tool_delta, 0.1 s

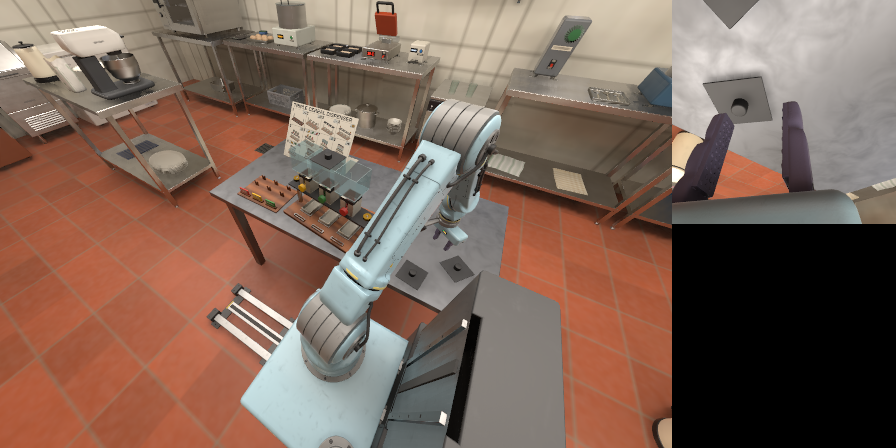R 360 637 481, 0 100 0, -43 0 90, 42. Base. Camera 777, 0 76 65, 100 0 0

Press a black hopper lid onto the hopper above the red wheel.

R475466535500499505500 B500500500
